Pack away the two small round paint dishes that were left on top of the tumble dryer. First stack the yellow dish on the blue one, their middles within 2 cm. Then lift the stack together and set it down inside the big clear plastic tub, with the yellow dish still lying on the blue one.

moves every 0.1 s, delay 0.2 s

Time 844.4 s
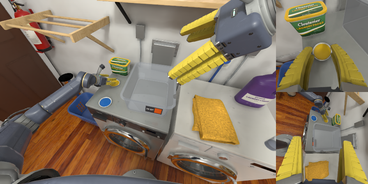C548 R527536315453572550533462586110e623535318 L447638410542558570586500449068e371613300

L499500500500500500528
hold
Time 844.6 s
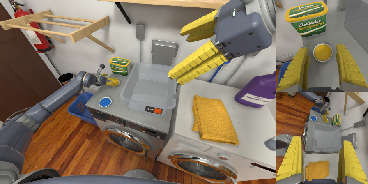C548 R527536315453572550533462586110e623535318 L447638410542558570586500449095e371613300

hold
L504507507
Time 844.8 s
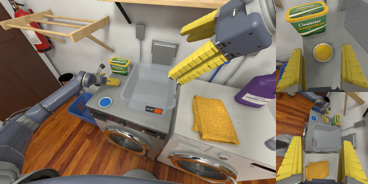C548 R527536315453572550533462586110e623535318 L447638410542558570586500449110e371613300

L508514513
L510520515
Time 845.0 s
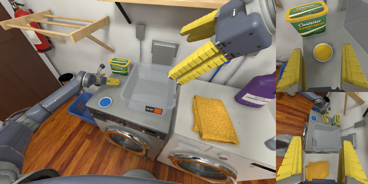C548 R527536315453572550533462586110e624535318 L447638411541558570586500449110e372614301

L508522514501499500500
L506522510
